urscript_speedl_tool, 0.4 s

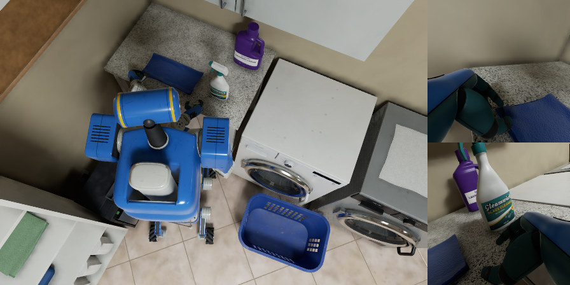R -97 1383 741, -12 54 83, 99 -1 15, 29, tips 15 16 124, 15 78 125, 6 44 74. L -388 1382 918, 36 67 65, 88 0 -48, 11, tips 16 -29 123, 16 -66 124, 6 -44 73. Base. Camera 2282, 1 94 35, 100 -1 0

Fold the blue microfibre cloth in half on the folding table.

speedl(in_tool([0.000, 0.000, 0.000, 0.00, 0.00, 0.00]), a=5) # right
rq_move(177) # right
set_thumb([0.000, 0.000, 0.000]) # right
set_index([0.000, 0.000, 0.000]) # right
set_middle([0.000, 0.000, 0.000]) # right
speedl(in_tool([-0.001, 0.016, 0.054, 0.00, -0.05, -0.01]), a=5) # left
rq_move(196) # left
set_thumb([0.000, 0.000, 0.000]) # left
set_index([0.000, 0.000, 0.000]) # left
set_middle([0.000, 0.000, 0.000]) # left
set_base([0.000, 0.000, 0.000])
